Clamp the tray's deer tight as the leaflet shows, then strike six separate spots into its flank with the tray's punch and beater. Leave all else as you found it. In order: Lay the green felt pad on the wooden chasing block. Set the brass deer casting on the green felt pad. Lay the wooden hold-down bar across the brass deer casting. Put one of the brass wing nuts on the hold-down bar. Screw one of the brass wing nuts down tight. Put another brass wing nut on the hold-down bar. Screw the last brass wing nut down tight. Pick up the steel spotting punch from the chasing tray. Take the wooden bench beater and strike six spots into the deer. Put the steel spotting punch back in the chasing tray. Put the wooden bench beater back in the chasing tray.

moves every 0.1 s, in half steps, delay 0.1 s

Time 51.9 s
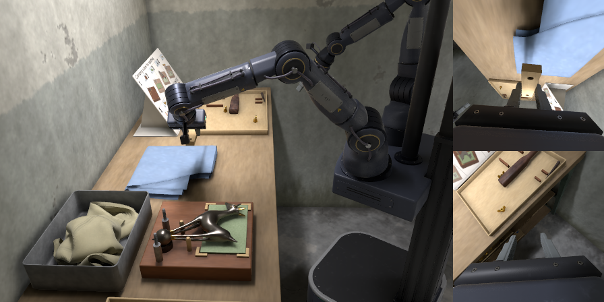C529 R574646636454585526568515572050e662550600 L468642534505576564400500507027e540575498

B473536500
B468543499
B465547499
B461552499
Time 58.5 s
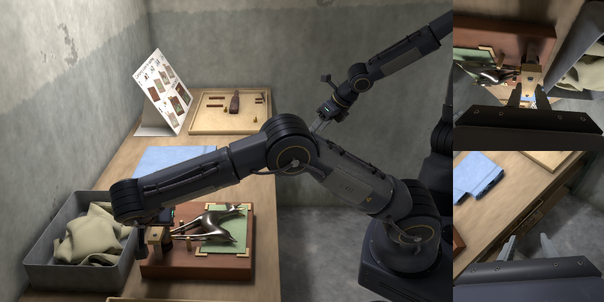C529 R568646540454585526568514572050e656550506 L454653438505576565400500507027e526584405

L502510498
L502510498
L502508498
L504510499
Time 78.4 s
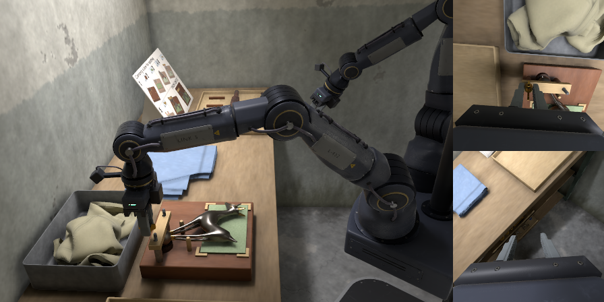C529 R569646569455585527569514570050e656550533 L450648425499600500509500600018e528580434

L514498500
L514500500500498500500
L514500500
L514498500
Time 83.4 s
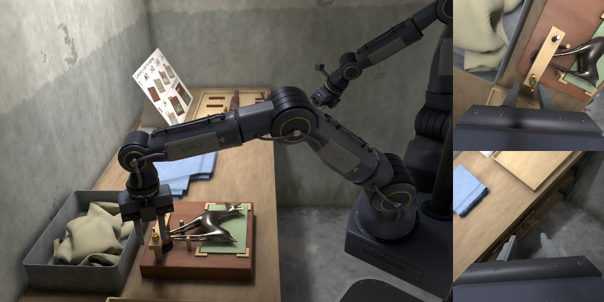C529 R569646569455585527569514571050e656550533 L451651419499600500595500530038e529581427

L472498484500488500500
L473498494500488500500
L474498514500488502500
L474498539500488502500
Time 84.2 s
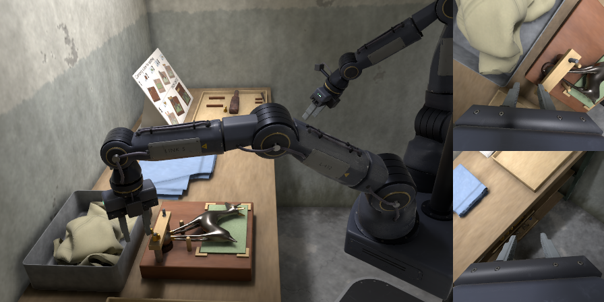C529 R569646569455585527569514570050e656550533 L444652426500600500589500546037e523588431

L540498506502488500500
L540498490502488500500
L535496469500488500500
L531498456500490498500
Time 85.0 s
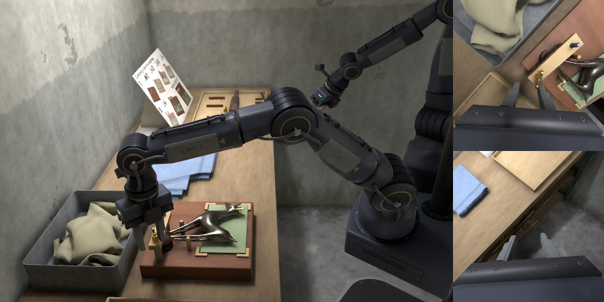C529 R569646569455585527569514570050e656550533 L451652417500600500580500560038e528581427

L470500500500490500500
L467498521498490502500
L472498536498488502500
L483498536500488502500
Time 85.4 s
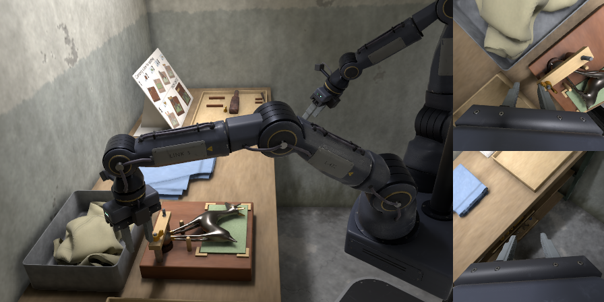C529 R569646569455585527569514571050e656550533 L445652420500600499574501567037e523588430

L501498535502490500500
L522498531500490500500
L535498521500488500500
L540498506502488500500
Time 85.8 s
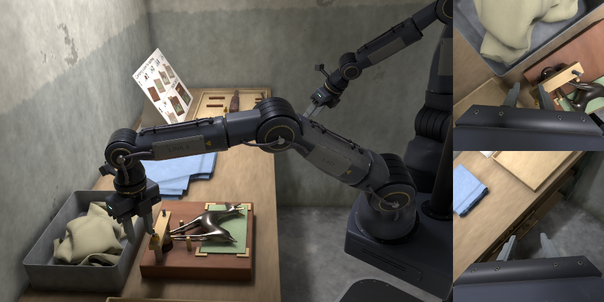C529 R569646569455585527569514571050e656550533 L447652425499600499569501573037e525584432

L540496486502488500500
L545496468500488500500
L536498459498490498500
L516498458498490500500
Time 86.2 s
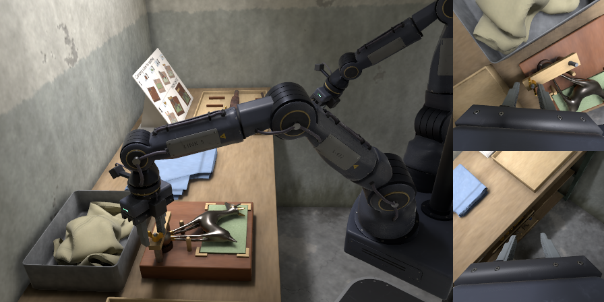C529 R569646569455585527569514570050e656550533 L455652421499600500562501578038e532577429

L493498467500488500500
L482498471500488500500
L472498486500490500500
L463498505500488500500
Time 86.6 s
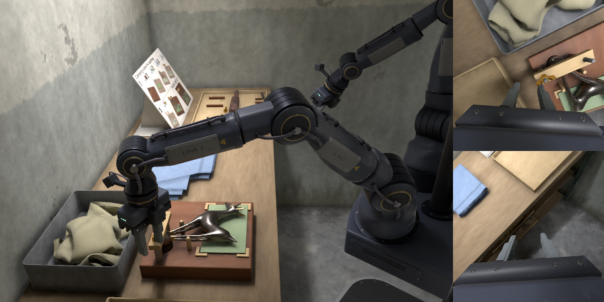C529 R569646569455585527569514571050e656550533 L451652415500600500556500583038e528582428

L463498521500488500500
L470498526500490502500
L487498533500490502500
L509498536500488502500
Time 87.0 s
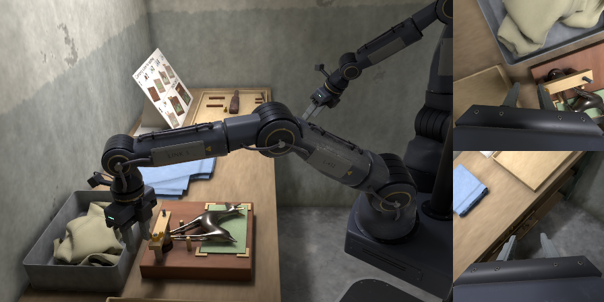C529 R569646569455585527569514571050e656550533 L445652420500600500548500588037e523588431

L524498530500488502500
L532498519500488500500
L542498504500488498500
L555498484500490498500
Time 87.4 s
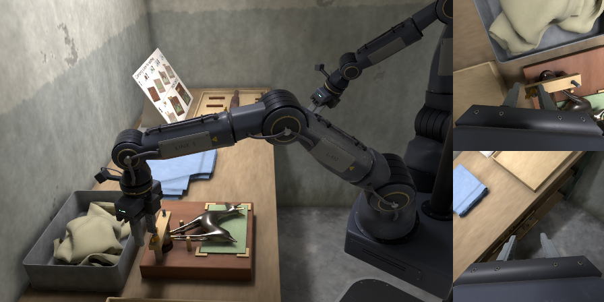C529 R569646569455585527569514570050e656550533 L450652424499600499540501592037e528581432

L550498473500490500500
L531496468500490500500
L507498467500488498500
L493498465500488498500
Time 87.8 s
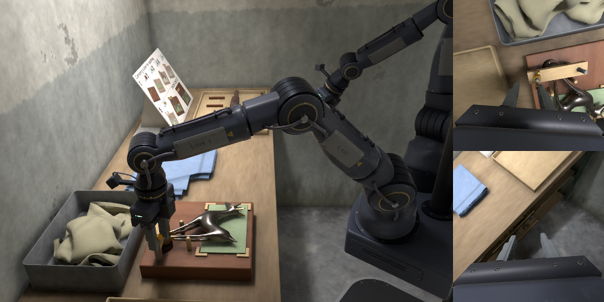C529 R569646569455585527569514570050e656550533 L457652418499600500533500594038e533576430

L480498471498488500500
L467498489500488502500
L461498504500490502500
L462498515500490500500
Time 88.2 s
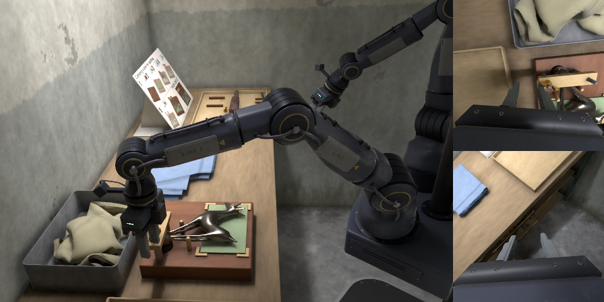C529 R569646569455585527569514571050e656550533 L450652415500600500525500597038e527583429

L474498525500488500500
L493500535500488502500
L509498536500488502500
L520498529500488500500
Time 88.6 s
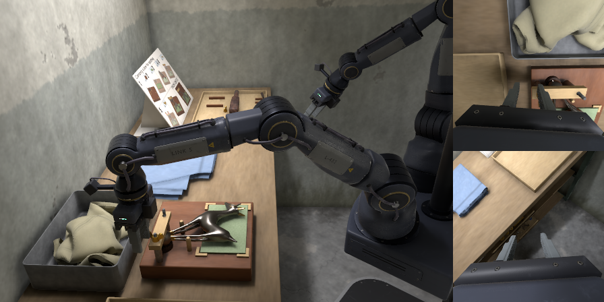C529 R569646569455585527569514571050e656550533 L447653421499600499516501599037e525584432

L536498519500490500500
L554498506500490500500
L553498498500492500500
hold
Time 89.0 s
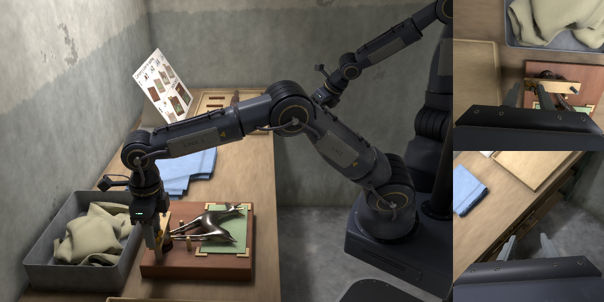C529 R569646569455585527569514570050e656550533 L456653423499600499509501600038e532576433

hold
hold
hold
hold
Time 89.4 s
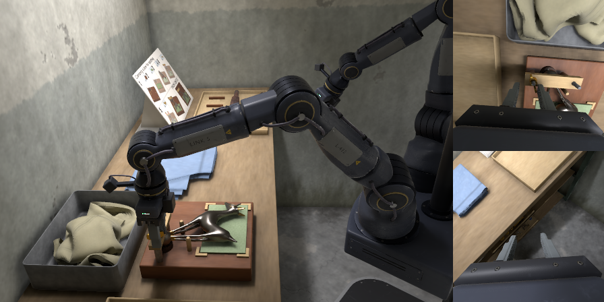C529 R569646569455585527569514570050e656550533 L456653423499600499509501600038e532576433

L493502509
L482508516500500500462
L486506512
hold
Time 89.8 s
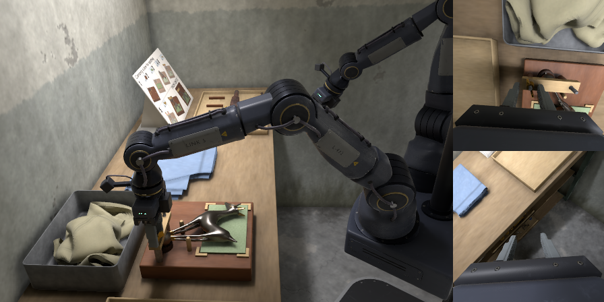C529 R569646569455585527569514571050e656550533 L453654425500600499509501600038e530578434

hold
hold
L502498500
hold
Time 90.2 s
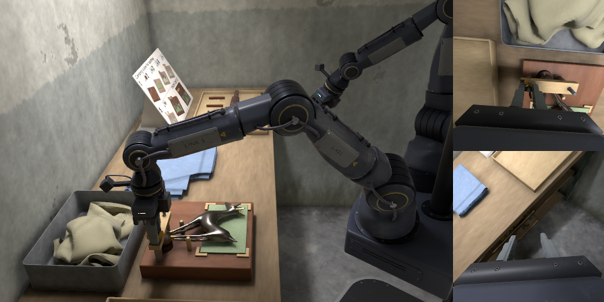C529 R569646569455585527569514570050e656550533 L454654425500600499509501600016e530578434

hold
L501498496500504500500
L501498496500524500500
L501498496500546500500
L501498496498556502500
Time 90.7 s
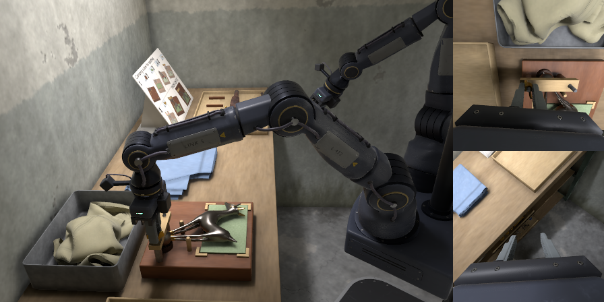C529 R569646569455585527569514570050e656550533 L454654425500600500525500597016e530578433

L501498496498560502500
L501498496498562500500
L501498496500560500500
L501498496500560502500
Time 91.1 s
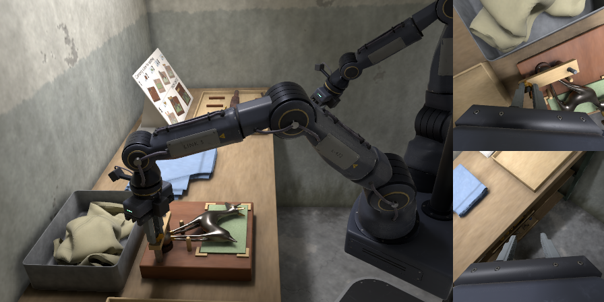C529 R569646569455585527569514570050e656550533 L453654425500600500564500577016e530579431

L503498496498560502500
L503498496498560500500
L503498496498562500500
L503498496498562500500
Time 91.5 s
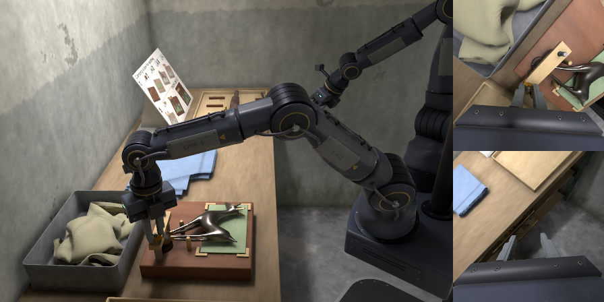C529 R569646569455585527569514570050e656550533 L453654425500600500590500544017e530579429

L503498496498560500500
L503498496498550500500
L503498496498536500500
L503498496498530500500
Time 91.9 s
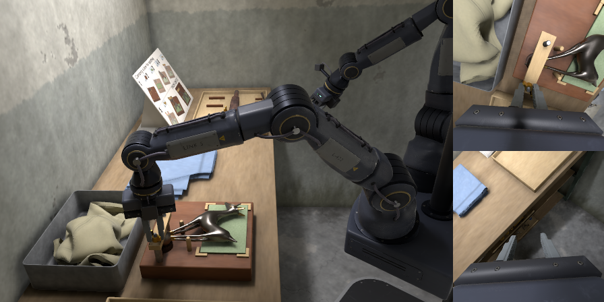C529 R569646569455585527569514570050e656550533 L453654425500600500599500514017e530579428

L503498496498528500500
L503498496498528502500
L502498500500496500500
hold
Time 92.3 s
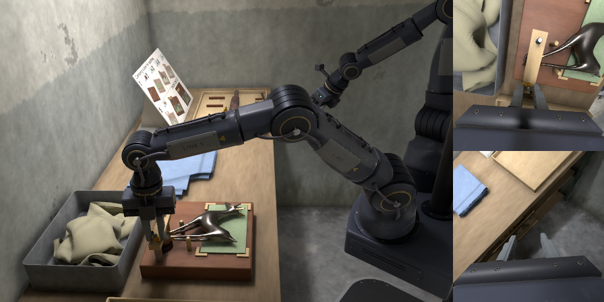C529 R569646569455585527569514571050e656550533 L453654425500600500599500511017e530579428

hold
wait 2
L502498500500504500523
hold
hold
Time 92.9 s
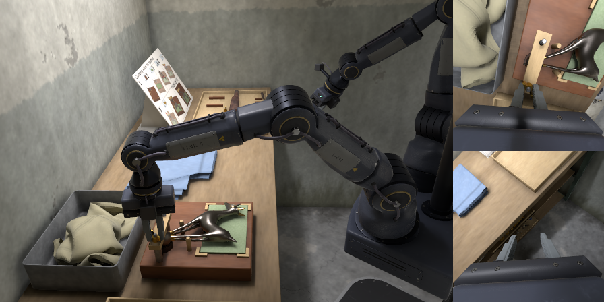C529 R569646569455585527569514571050e656550533 L453654425500600500599500511017e530579428

hold
hold
hold
L504488499
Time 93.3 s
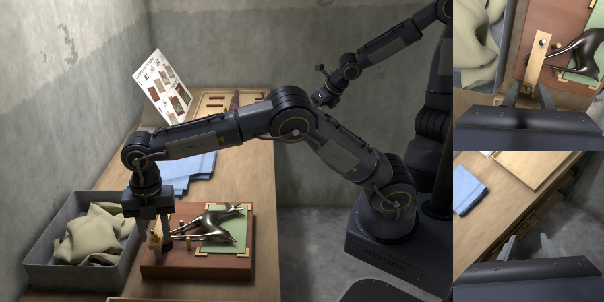C529 R569646569455585527569514570050e656550533 L453654425500600500600500509040e530579428

L504460501
L506438513500500502500
L514444544501500504500
L521464580503504510491
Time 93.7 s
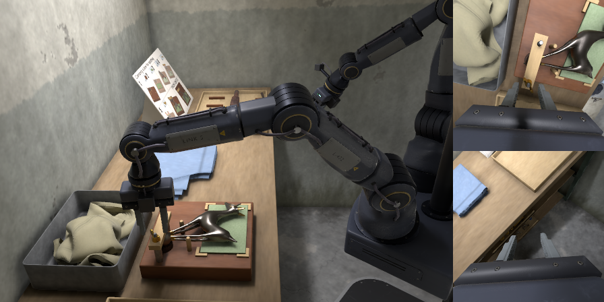C529 R569646569455585527569514570050e656550533 L454645427499600500600501509040e533576429

L525482607505508521500
L525490621508510531500
L528496627507512533500
L528500627506514531500
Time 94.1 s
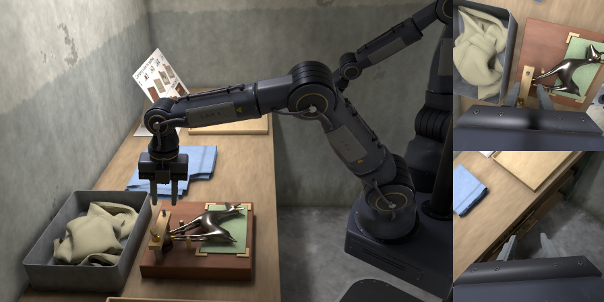C529 R569646569455585527569514570050e656550533 L459642451482598504598518504031e545565432

L529506632504514525500
L532508630502514516500
L534514626497512506500
L538518631494514497500
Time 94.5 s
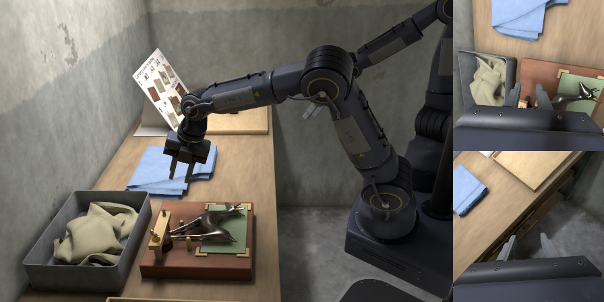C529 R569646569455585527569514570050e656550533 L465644479468594508594533494031e547563438

L539522625494514489500
L541526623491514478500
L541532619490512470500
L542538617490512468500
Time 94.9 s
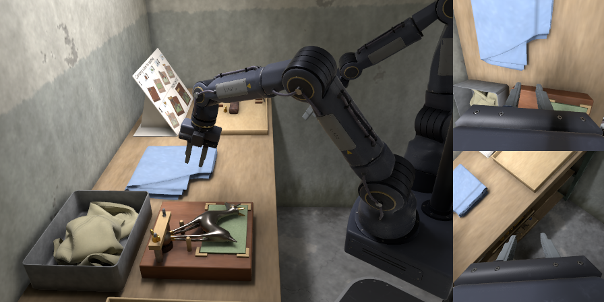C529 R569646569455585527569514570050e656550533 L473650506479598505596521483031e538570454

L539544609490510470500
L535550594493508477500
L524550560498504488500
L513544534
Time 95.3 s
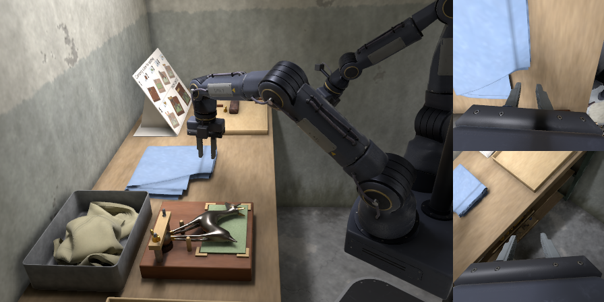C529 R569646569455585527569514570050e656550533 L481660528499600500597501476031e530582471

L504524513
hold
hold
hold
